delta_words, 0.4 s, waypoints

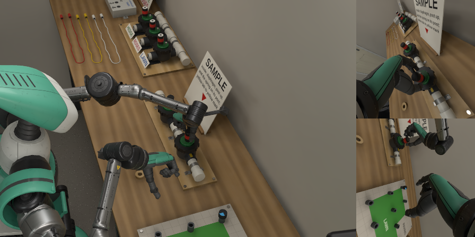R -1 1071 852, 41 87 -28, 56 0 83, 56, tips 15 -2 124, 15 95 125, 6 43 74, -10 40 66, -21 39 59. L 73 1177 1165, 0 100 1, 26 1 -97, 39, tips 15 -20 125, 24 -74 126, 6 -74 125, -10 -41 66, -21 -39 59. Base. Camera 1317, 2 69 72, 100 -3 0

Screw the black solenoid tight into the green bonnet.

R away 1 open 1t500500500i500500500m500500499r500500500l500500499 L right 0 tipaway 0 close 13t500492500i500509500m500508500r500500500l500500500
